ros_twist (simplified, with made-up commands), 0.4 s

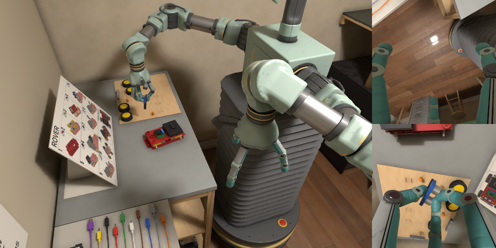R 527 -238 132, 0 0 -100, 93 -37 0, 11, tips 0 -20 147, 6 8 142, -6 8 142. L 333 369 313, 0 0 -100, 0 -100 0, 142, tips 0 82 147, 71 -41 147, -71 -41 147. Base. Camera 596 734 825, -20 -72 -67, -96 28 -2

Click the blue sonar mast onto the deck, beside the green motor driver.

right_twist: {linear: {x: 0.014, y: 0.236, z: 0.006}, angular: {x: -0.01, y: -0.02, z: 0.87}}
right_gripper: {position: 0.000}
right_thumb: {thumb_x: 0.000, thumb_y: 0.000, thumb_z: 0.000}
right_index: {index_x: 0.000, index_y: 0.000, index_z: 0.000}
right_middle: {middle_x: 0.000, middle_y: 0.000, middle_z: 0.000}
left_twist: {linear: {x: 0.000, y: 0.001, z: 0.000}, angular: {x: 0.00, y: 0.00, z: 0.00}}
left_gripper: {position: 0.142}
left_thumb: {thumb_x: 0.000, thumb_y: 0.000, thumb_z: 0.000}
left_index: {index_x: 0.000, index_y: 0.000, index_z: 0.000}
left_middle: {middle_x: 0.000, middle_y: 0.000, middle_z: 0.000}
cmd_vel: {linear: {x: 0.000, y: 0.000}, angular: {z: 0.000}}
